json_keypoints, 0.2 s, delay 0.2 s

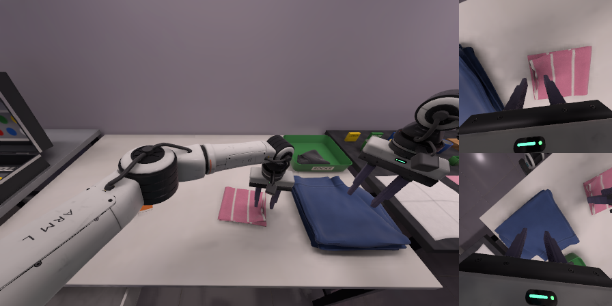R 411 -382 1002, 0 0 -100, 71 71 0, 46. L 470 -128 865, 0 0 -100, 15 99 0, 45. Base. Head 0 40. Camera 155 0 1376, 77 0 -64, 0 -100 0
{"right": {"points": [410.8, -382.1, 1121.8, 387.3, -405.3, 1001.8, 434.0, -358.8, 1001.8]}, "left": {"points": [469.9, -128.7, 984.9, 474.9, -96.4, 865.0, 465.2, -160.3, 864.8]}, "base": [0.0, 0.0, 0.000], "head": [0.000, 0.698]}

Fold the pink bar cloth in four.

{"right": {"points": [410.6, -382.3, 1121.7, 387.2, -405.3, 1001.7, 434.0, -358.9, 1001.8]}, "left": {"points": [472.4, -113.1, 1006.7, 477.4, -80.7, 886.8, 467.2, -144.7, 886.6]}, "base": [-0.2, 0.1, 0.000]}
